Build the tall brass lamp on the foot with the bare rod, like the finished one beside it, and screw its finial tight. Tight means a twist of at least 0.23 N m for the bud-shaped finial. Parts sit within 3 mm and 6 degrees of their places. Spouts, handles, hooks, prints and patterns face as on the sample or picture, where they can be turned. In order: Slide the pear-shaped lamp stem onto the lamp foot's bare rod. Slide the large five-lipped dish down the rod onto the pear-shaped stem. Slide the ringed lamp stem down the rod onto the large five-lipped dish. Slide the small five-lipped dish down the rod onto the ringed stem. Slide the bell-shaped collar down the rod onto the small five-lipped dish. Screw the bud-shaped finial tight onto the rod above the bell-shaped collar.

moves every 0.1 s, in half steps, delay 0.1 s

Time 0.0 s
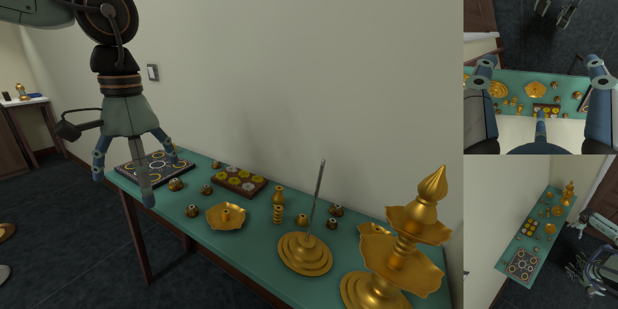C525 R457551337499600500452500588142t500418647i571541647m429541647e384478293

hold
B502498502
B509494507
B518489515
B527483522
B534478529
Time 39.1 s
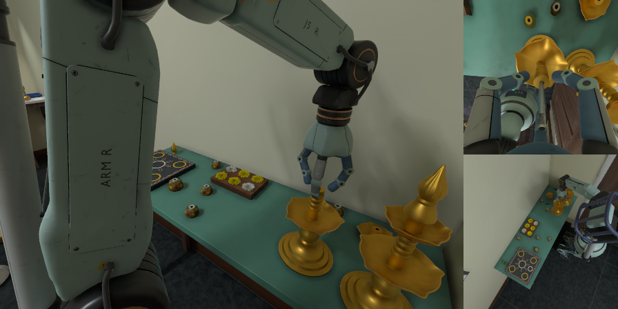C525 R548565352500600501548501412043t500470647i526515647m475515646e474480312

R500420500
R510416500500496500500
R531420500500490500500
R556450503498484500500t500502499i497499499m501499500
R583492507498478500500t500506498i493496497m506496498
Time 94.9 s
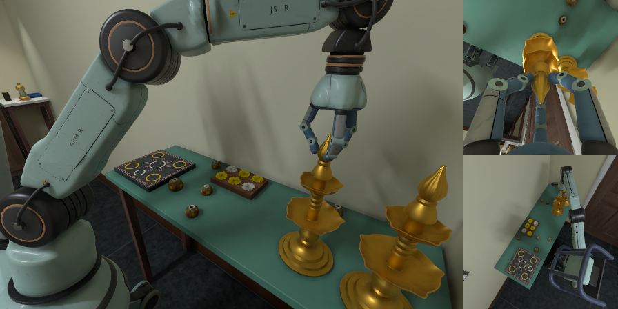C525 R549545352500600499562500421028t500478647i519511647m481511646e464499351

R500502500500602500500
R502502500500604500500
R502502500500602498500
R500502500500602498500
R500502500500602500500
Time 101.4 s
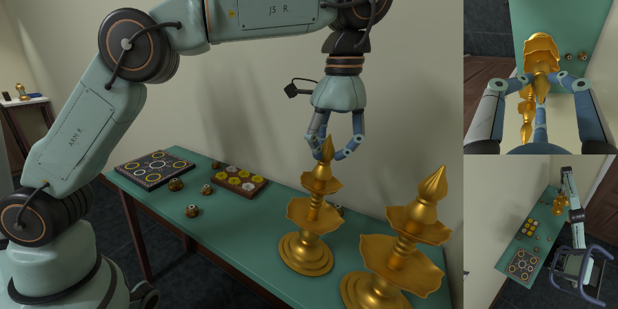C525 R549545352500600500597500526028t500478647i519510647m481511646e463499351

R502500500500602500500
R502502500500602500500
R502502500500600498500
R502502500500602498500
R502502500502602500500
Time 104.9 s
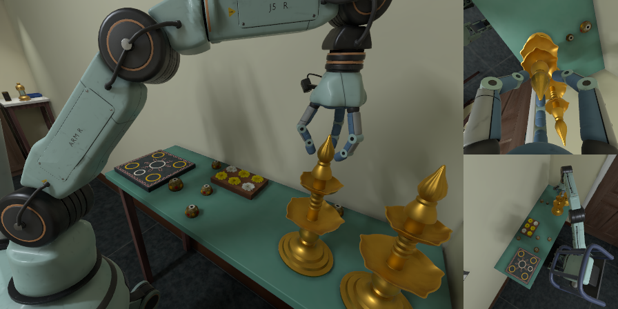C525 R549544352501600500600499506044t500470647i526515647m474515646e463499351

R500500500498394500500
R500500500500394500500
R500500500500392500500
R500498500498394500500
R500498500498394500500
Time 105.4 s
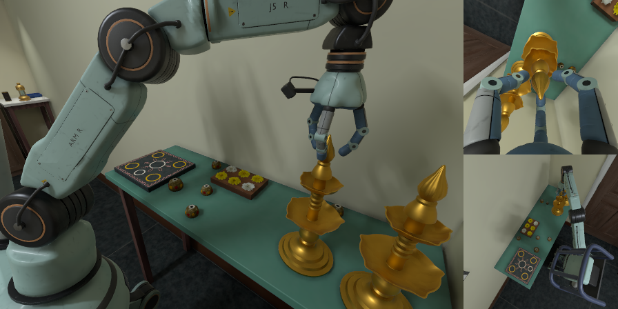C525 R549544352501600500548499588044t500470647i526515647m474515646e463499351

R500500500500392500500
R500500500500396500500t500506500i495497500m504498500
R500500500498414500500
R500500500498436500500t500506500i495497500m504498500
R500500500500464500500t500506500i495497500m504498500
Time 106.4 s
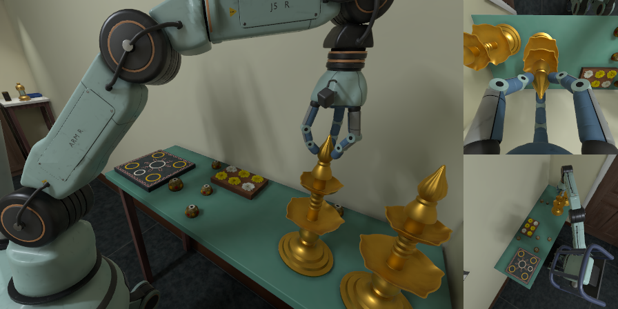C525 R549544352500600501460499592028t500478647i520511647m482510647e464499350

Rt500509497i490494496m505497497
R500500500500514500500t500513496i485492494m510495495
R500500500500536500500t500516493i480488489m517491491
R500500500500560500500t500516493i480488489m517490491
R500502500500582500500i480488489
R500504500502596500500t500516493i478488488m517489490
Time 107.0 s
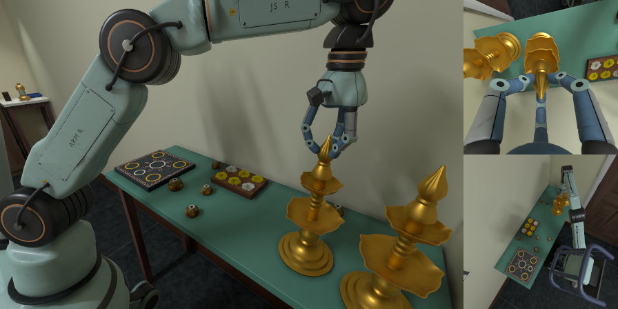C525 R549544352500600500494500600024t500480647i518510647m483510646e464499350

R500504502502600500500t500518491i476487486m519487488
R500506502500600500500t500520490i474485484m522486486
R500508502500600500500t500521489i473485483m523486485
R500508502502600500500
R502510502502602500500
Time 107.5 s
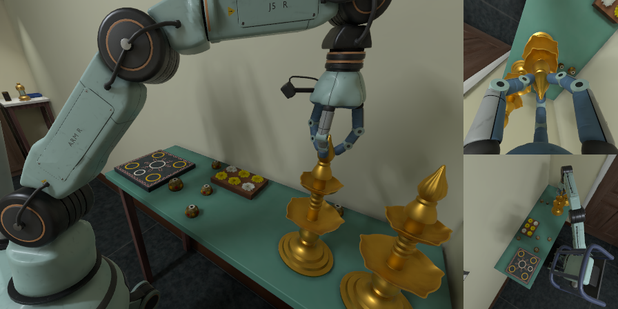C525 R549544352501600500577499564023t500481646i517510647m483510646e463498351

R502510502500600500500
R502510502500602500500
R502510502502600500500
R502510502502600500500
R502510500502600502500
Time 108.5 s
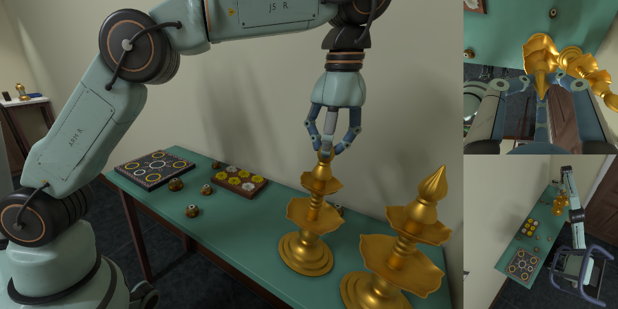C525 R549544352500600499536499407023t500481646i519509647m485512645e464499351

R504512499500578500500i471488483m520482486
R504512499502568502500
R504512499500558502500i470491483m518480486
R504512499500548500500
R502512500500540500500i469493483m517479486
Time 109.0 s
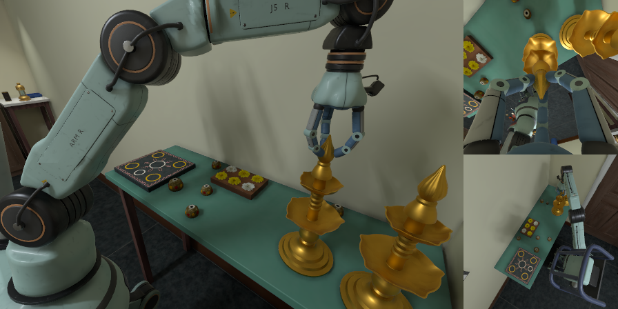C525 R549544353500600500472499404023t500481646i519506646m486513645e464499351

R502512500500534502500
R504512499500524502500t501520490i468494483m516477486
R504512497500512502500
Rt501520490i467495483m515475486
hold
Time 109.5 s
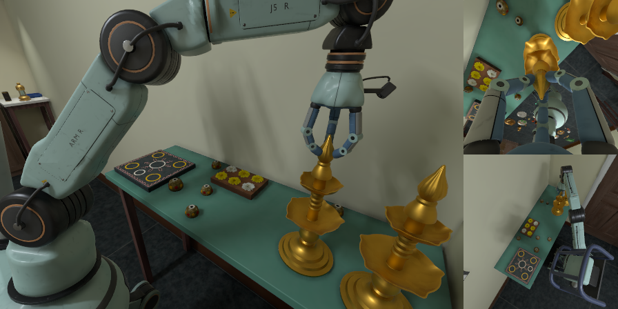C525 R549544353500600500453500412023t500481646i520506646m487514645e464499350

Rt501520490i467497483m514474485
R502512500498496500500t501510496i483496493m509487494
R502512500498490500500t500501500i500499500m501500500
R502510500500488502500t500498500i502501500m499501500
R504506497500488502500t500496500i503502500m497502500
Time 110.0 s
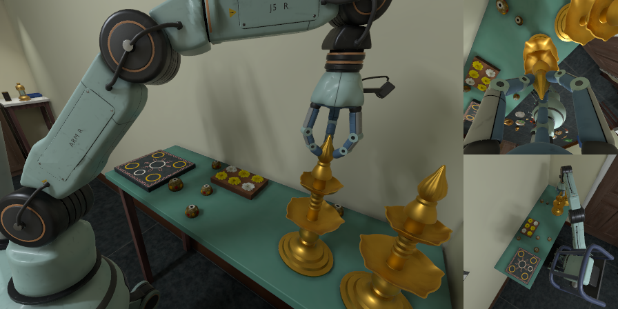C525 R549544353500600499457499410026t500480647i521506647m486514645e464499351

R502492498500492502500t500490500i508507500m490504501
R500466500t500480499i514512499m480507500
R495444497t500484500i511510500m483505501
R486430493t500492500i506507500m490502500
R463434479
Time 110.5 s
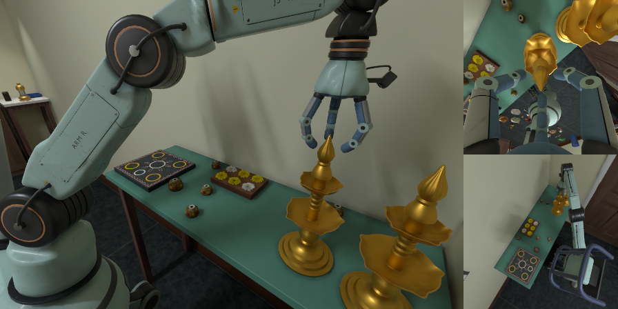C525 R548536352499600500461499408061t500461646i533517646m468521646e467501349

R435450463
R412466453m500499500
R407480448
R412490451
R426494458
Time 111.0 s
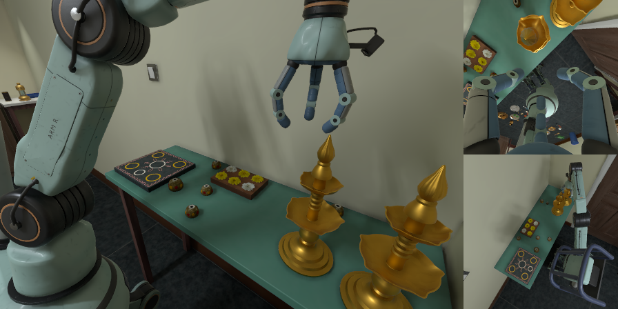C525 R528525341500600500461500408062t500461647i534519647m467520646e443486349

R442498467
R461500478
R477500488
R493500495
R500500498
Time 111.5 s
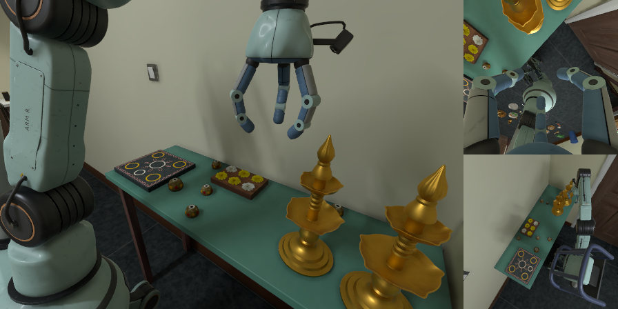C525 R516525334499600500461500408062t500461647i534519647m467520646e433482350

hold
hold
hold
hold
hold
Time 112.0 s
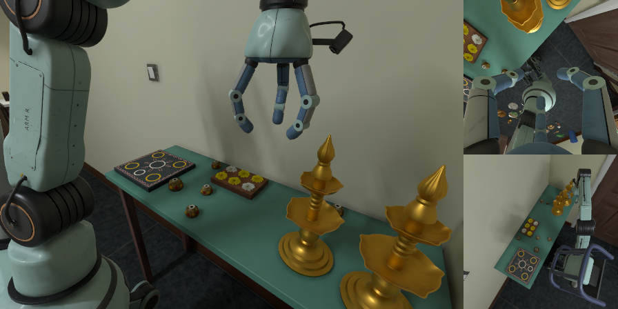C525 R516525334499600500461500408062t500461647i534519647m467520646e434482350

hold
hold
hold
hold
hold
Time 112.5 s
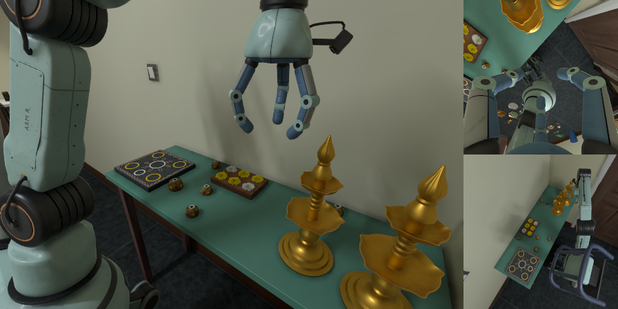C525 R516525334499600500461499408062t500461647i534519647m467520646e434483350

done
